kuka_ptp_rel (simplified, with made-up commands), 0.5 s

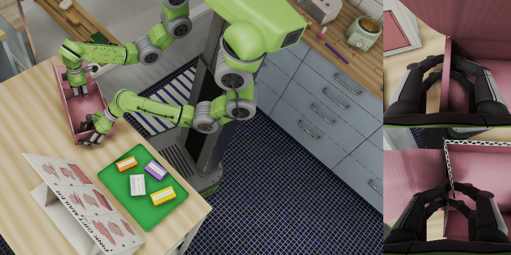R joints 7 -12 41 83 122 144 29, 452 -249 877, 0 -1 -100, 6 100 -1, 0, tips 19 4 141, 18 17 143, -18 6 140, -18 -8 141. L joints -40 -23 45 74 131 70 -67, 520 -29 869, 72 -4 -70, -7 -100 -1, 5, tips 18 11 144, 18 -9 145, -18 -10 145, -18 12 142. Torso joints 761. Base. Camera 674 696 2157, -38 -38 -84, -85 50 15

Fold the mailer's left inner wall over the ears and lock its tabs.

R: PTP_REL {A1 -7.74, A2 3.31, A3 -2.00, A4 -1.78, A5 0.87, A6 -0.90, A7 2.90}
L: PTP_REL {A1 5.21, A2 -5.62, A3 0.74, A4 4.65, A5 -0.24, A6 -0.04, A7 0.11}
L: GRIP(0.0)
L: SET_thumb({thumb_x 0.8, thumb_y -1.6, thumb_z -0.2})
L: SET_index({index_x 0.0, index_y -0.6, index_z 1.0})
L: SET_middle({middle_x 0.0, middle_y -1.8, middle_z 1.7})
